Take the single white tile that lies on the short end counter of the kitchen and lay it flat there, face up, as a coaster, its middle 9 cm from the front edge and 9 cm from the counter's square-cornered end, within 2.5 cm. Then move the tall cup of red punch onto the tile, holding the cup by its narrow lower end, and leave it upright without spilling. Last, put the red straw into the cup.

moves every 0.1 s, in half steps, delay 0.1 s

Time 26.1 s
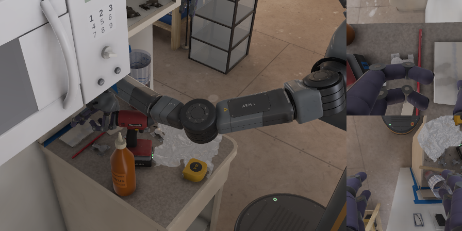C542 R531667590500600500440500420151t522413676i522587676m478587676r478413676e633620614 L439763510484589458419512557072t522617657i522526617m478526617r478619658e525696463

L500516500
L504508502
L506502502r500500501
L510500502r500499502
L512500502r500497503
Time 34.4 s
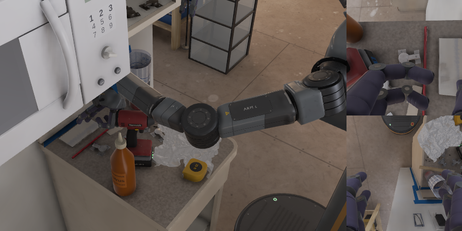C542 R531667590500600500440500420151t522413676i522587676m478587676r478413676e633620614 L445759511484589458419512557072t522617657i522526617m478526617r478619658e525697458

L470516496
L480522498
L490524498
L498522498
L500516500
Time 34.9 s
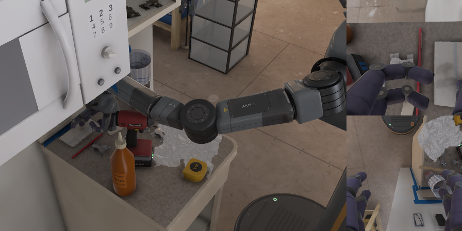C542 R531667590500600500440500420151t522413676i522587676m478587676r478413676e633620614 L439764510484589458419512557072t522617657i522526617m478526617r478619658e525697463

L504508502
L508502502
L510500502r500499500
L512500502r500498501
L514500500
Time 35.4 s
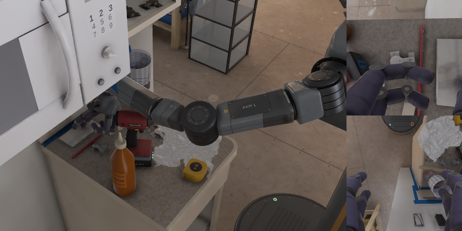C542 R531667590500600500440500420151t522413676i522587676m478587676r478413676e633620614 L441766511483589458419511557072t522617657i522526617m478526617r478619658e525698462

L514500500r500498502
L514500502
L514500502
L514500502r500498502
L512500502
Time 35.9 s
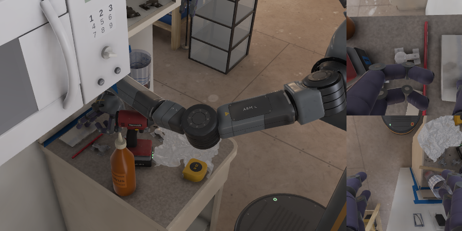C542 R531667590500600500440500420151t522413676i522587676m478587676r478413676e633620614 L444766511483589458419511557072t522617657i522526617m478526617r478619658e526699460

L508500502
L506500500
L504490500r500499501
L502478500
L500468500r500500499
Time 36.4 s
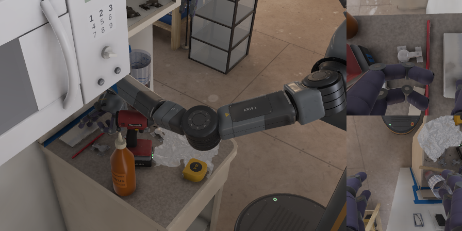C542 R531667590500600500440500420151t522413676i522587676m478587676r478413676e633620614 L446765511483589458419512557072t522617657i522526617m478526617r478618659e526699458

L500468500r500501499
L500478500
hold
hold
hold
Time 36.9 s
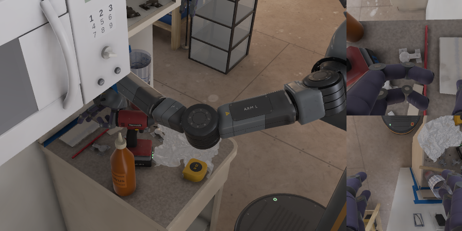C542 R531667590500600500440500420151t522413676i522587676m478587676r478413676e633620614 L446759511484589458419512557072t522617657i522526617m478526617r478619658e525697458

hold
L490500498
L478500496
L472506496
L470514496
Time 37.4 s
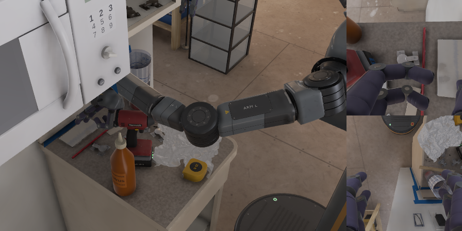C542 R531667590500600500440500420151t522413676i522587676m478587676r478413676e633620614 L443760511484589458419512557072t522617657i522526617m478526617r478619658e525696459

L480522498
L490526498
L498522498
L500516500
L502508500
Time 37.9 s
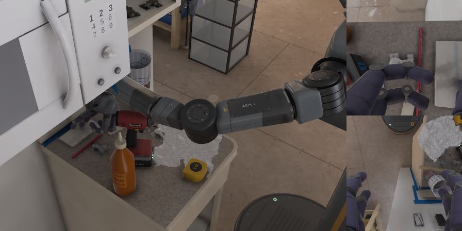C542 R531667590500600500440500420151t522413676i522587676m478587676r478413676e633620614 L439765510484589458419512557072t522617657i522526617m478526617r478619658e525697463

L506502502
L510500502
L512500502r500499501
L514500502r500499500
L516500502r500500499
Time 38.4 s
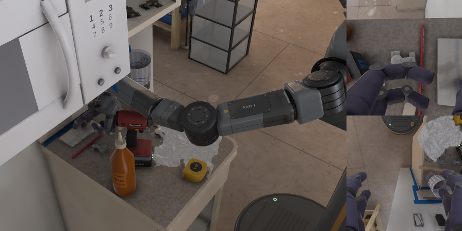C542 R531667590500600500440500420151t522413676i522587676m478587676r478413676e633620614 L441766511483589458419511557072t522617657i522526617m478526617r478620658e525698462

L516500502
L514500500r500499500
L512500502r500499501
L510500502r500498502
L510500502r500495506
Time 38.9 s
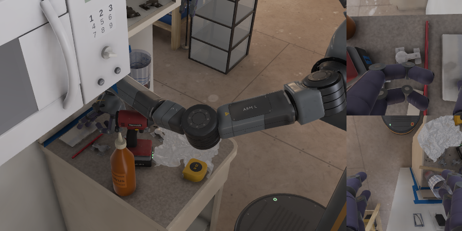C542 R531667590500600500440500420151t522413676i522587676m478587676r478413676e633620614 L445766511483589458419511557072t522617657i522526617m478526617r478619657e526699459

L508498500
L504488500r500494505
L500478500r500499501
L500470500r500506495
L500468500r500505495
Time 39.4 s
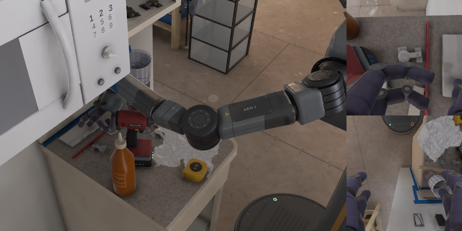C542 R531667590500600500440500420151t522413676i522587676m478587676r478413676e633620614 L446763511483589458419512557072t522617657i522526617m478526617r478616661e526698458

L500478500r500505495
Lr500502498
Lr500499501
Lr500497502
L498500500
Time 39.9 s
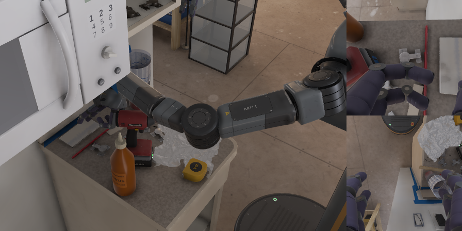C542 R531667590500600500440500420151t522413676i522587676m478587676r478413676e633620614 L446759511484589458419512557072t522617657i522526617m478526617r478620657e525696458

L490500498
L480500496
L472506496
L472514496
L480524498
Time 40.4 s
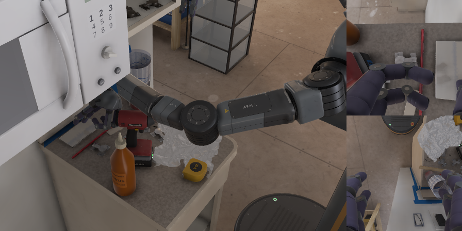C542 R531667590500600500440500420151t522413676i522587676m478587676r478413676e633620614 L441760511484589458419512557072t522617657i522526617m478526617r478618658e525696461

L490526498
L498522498
L500516500
L504508500
L508502502
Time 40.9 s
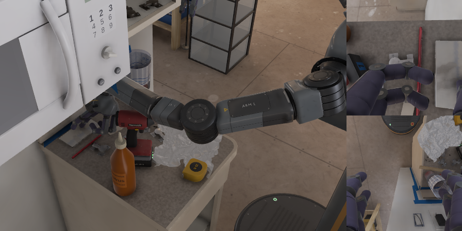C542 R531667590500600500440500420151t522413676i522587676m478587676r478413676e633620614 L439766510484589458419512557072t522617657i522526617m478526617r478619658e525697463

L510500502
L512500502
L514500502r500499502
L514500502r500498502
L514500502r500497503
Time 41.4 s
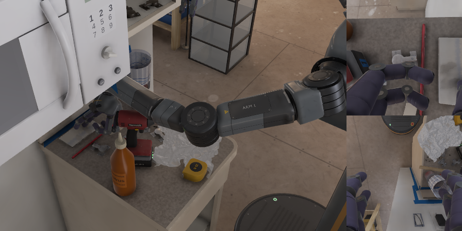C542 R531667590500600500440500420151t522413676i522587676m478587676r478413676e633620614 L442766511483589458418511557072t522617657i522526617m478526617r478620658e525698461

L514500502r500497502e504510494
L514500502r500500499
L512502502r500504496
L508502500r500502497
L506498500r500500499
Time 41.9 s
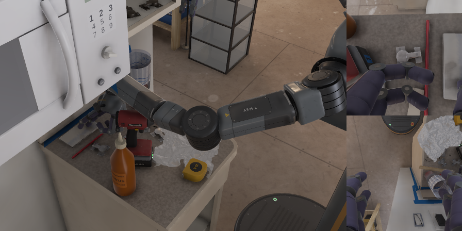C542 R531667590500600500440500420151t522413676i522587676m478587676r478413676e633620614 L446766511483589458419511557072t522617657i522526617m478526617r478620657e526699459

L504486500
L500476500r500499502
L500468500
L502468500r500499502
L500480500
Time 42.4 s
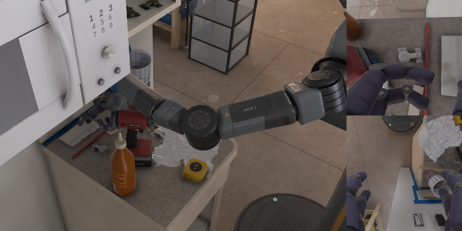C542 R531667590500600500440500420151t522413676i522587676m478587676r478413676e633620614 L446761511483589458419512557072t522617657i522526617m478526617r478620657e526698458

hold
hold
hold
hold
L490498498
L480500496
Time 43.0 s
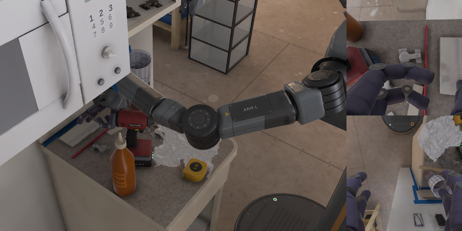C542 R531667590500600500440500420151t522413676i522587676m478587676r478413676e633620614 L446760511484589458419512557072t522617657i522526617m478526617r478619658e526697458

L472508496
L470516496
L478522498
L490524498
L498522500
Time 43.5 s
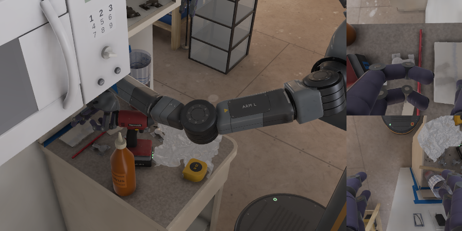C542 R531667590500600500440500420151t522413676i522587676m478587676r478413676e633620614 L439763510484589458419512557072t522617657i522526617m478526617r478619658e525697463

L500514500
L504508500
L506504500r500500499
L510502502r500503497
L512500502r500502497
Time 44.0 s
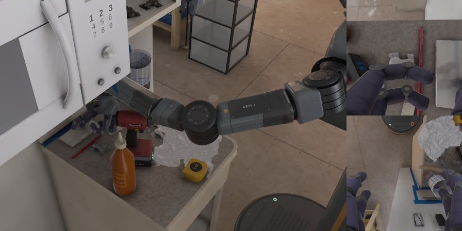C542 R531667590500600500440500420151t522413676i522587676m478587676r478413676e633620614 L440766510483589458418511557072t522617657i522526617m478526617r478620658e525698463

L514500502r500499500
L516500502
L516498502r500498502
L514498500r500496504
L512500502r500495505
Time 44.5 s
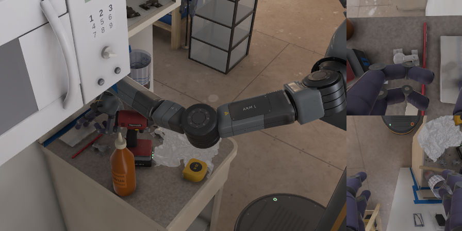C542 R531667590500600500440500420151t522413676i522587676m478587676r478413676e633620614 L443766511483589458419511557072t522617657i522526617m478526617r478620656e526699460

L510500502r500498502
L508500502
L506500500
L504490500
L502478500r500500501
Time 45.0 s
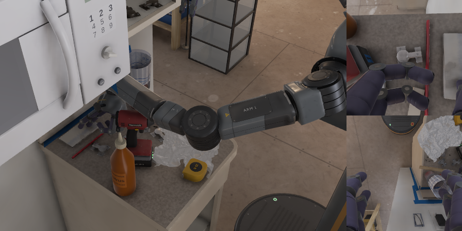C542 R531667590500600500440500420151t522413676i522587676m478587676r478413676e633620614 L446766511483589458418511557072t522617657i522526617m478526617r478618658e526699458

L500468500r500501500
L502468500
L500478500r500503497
Lr500506495
Lr500506495
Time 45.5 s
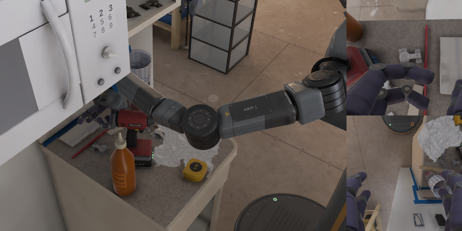C542 R531667590500600500440500420151t522413676i522587676m478587676r478413676e633620614 L446759511483589458419512557072t522617657i522526617m478526617r478618659e526697458

Lr500506495
Lr500501499
L492500500r500501499
L480500498r500498502
L472506496
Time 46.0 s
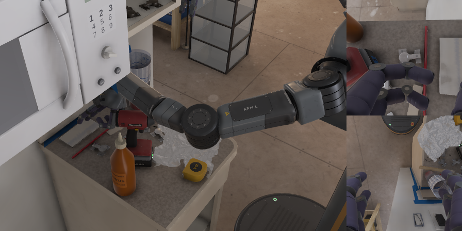C542 R531667590500600500440500420151t522413676i522587676m478587676r478413676e633620614 L445759511484589458419512557072t522617657i522526617m478526617r478624654e525697458

L470516496r500498501
L478522498r500501499
L490524498r500503497
L498522498r500506495
L500516500
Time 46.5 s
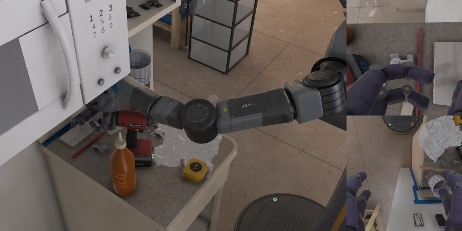C542 R531667590500600500440500420151t522413676i522587676m478587676r478413676e633620614 L439764510484589458419512557072t522617657i522526617m478526617r478621657e525697463

L504508502r500502498
L508502502r500497502
L510500500r500496504
L512500500r500495504
L514500502r500496503
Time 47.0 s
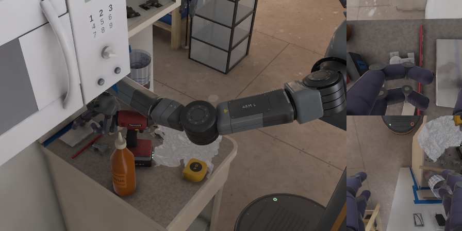C542 R531667590500600500440500420151t522413676i522587676m478587676r478413676e633620614 L440766511484589458419512557072t522617657i522526617m478526617r478622655e525698462

L514500502r500500499
L514500502r500500499
L514500502r500499500
L512498502r500496503
L510500502r500497503
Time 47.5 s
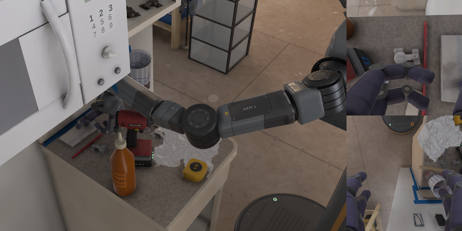C542 R531667590500600500440500420151t522413676i522587676m478587676r478413676e633620614 L444766511483589458419511557072t522617657i522526617m478526617r478620656e526699460

L510500502r500496504
L508498500r500496505
L504488500r500496504
L502478500
L500470500r500499500
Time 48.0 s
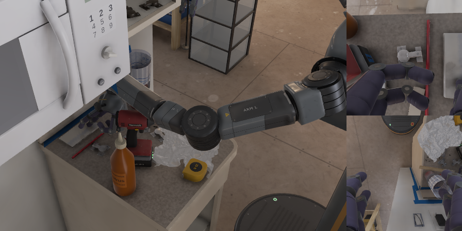C542 R531667590500600500440500420151t522413676i522587676m478587676r478413676e633620614 L446765511483589458419512557072t522617657i522526617m478526617r478617660e526699458

L500468500r500502498
L500478500r500503497
hold
Lr500502498
Lr500501499
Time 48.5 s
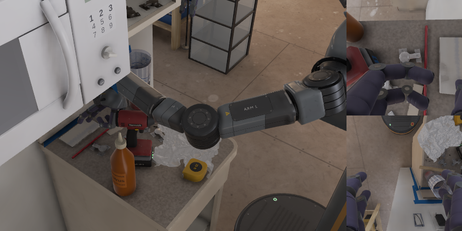C542 R531667590500600500440500420151t522413676i522587676m478587676r478413676e633620614 L446759511483589458419512557072t522617657i522526617m478526617r478617659e525697458

L498500502
L492498506498500498500
L484496510
L474494514498500498500
L468494516498500496500e491476552
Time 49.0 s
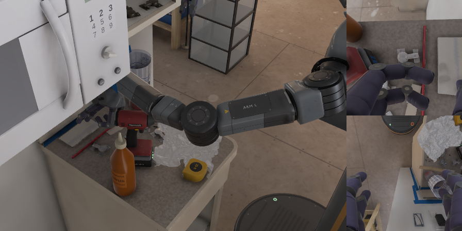C542 R531667590500600500440500420151t522413676i522587676m478587676r478413676e633620614 L444759512485589457419513557072t522617657i522526617m478526617r478618658e525696461

L462496521498500496500e493474566
L458498523498500498500
L464508521496500498500
L470514516496502498500
L480520510
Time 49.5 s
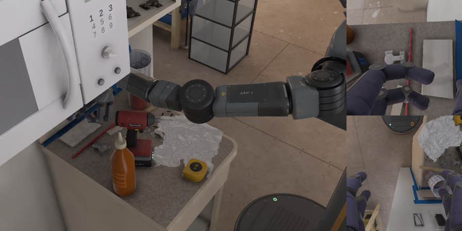C542 R531667590500600500440500420151t522413676i522587676m478587676r478413676e633620614 L434759517489588455419518556072t522617657i522526617m478526617r478618658e524690481

L492524504
L498522500
L498516500
hold
hold
